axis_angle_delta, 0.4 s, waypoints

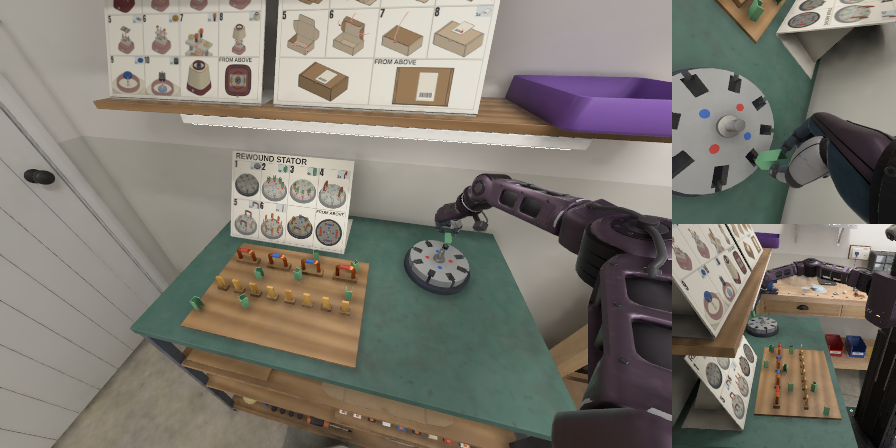R 596 -415 966, 7 -41 -91, 65 71 -27, 5, tips 12 26 104, 13 52 105, 5 37 56, -8 34 50, -18 34 45. Base. Head -7 39. Camera 136 -14 1416, 77 -10 -64, -13 -99 0

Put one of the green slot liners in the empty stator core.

position: 0.1 -0.1 -1.3; rotation: -0.91 -0.41 0.03 0.3; gripper: 0.0; thumb: 0.1 0.5 -0.2; index: 0.1 -0.4 -0.1; middle: 0.0 0.0 0.1; ring: 0.0 0.0 0.0; little: 0.0 0.0 0.0
base: 0.0 0.0 0.0
head: 0.2 0.1
